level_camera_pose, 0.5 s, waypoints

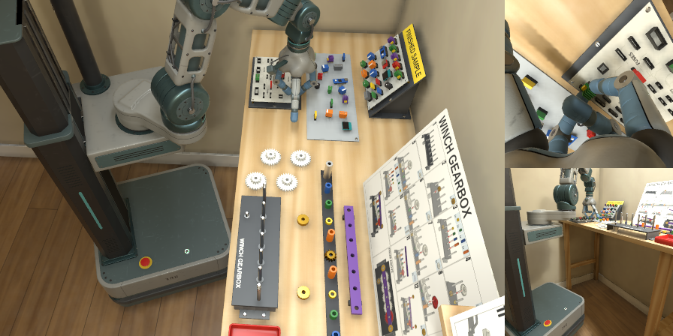R 116 889 934, 0 100 0, 7 0 100, 80, tips 0 -123 138, 14 0 154, 0 -23 105, -13 0 154. Base. Camera 1725, -1 81 59, 100 1 0
R529722484500600500507500600080t500500500i500500500m500500500r500500500 B500500500

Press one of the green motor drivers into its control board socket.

R529721483500600500507500600080t500497497i507500499r492500500
